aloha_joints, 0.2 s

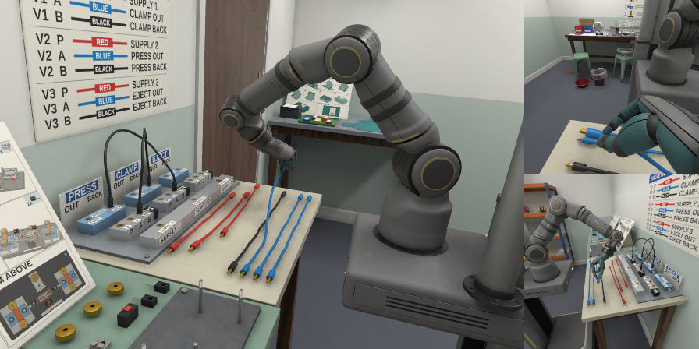R joints -20 35 -36 97 -15 87 -162, 372 -170 109, -3 -66 -75, -97 20 -14, 0, tips 14 32 104, 14 49 105, 6 37 57. Torso joints 483. Base. Camera 173 791 402, 25 -92 -31, -96 -29 7
[-0.357, 0.604, -0.623, 1.697, -0.261, 1.512, -2.831, 0.00, 0.014, 0.032, 0.104, 0.014, 0.049, 0.105, 0.006, 0.037, 0.057, 0.483, 0.000, 0.000, 0.000]

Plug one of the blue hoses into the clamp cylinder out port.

[-0.313, 0.522, -0.600, 1.577, -0.015, 1.622, -2.725, 0.00, 0.014, 0.040, 0.102, 0.015, 0.041, 0.103, 0.006, 0.037, 0.057, 0.483, 0.000, 0.000, 0.000]
